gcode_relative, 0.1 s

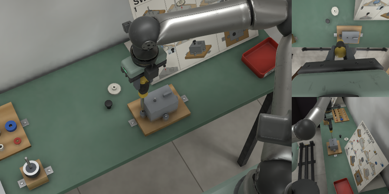R 450 145 215, 4 0 -100, 9 -100 0, 31. Camera -165 480 1331, 44 -25 -86, -47 -88 1

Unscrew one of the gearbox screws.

G91 G1 X0.2 Y0.3 Z5.0 A0.1 B-0.2 C-1.1 S25.0
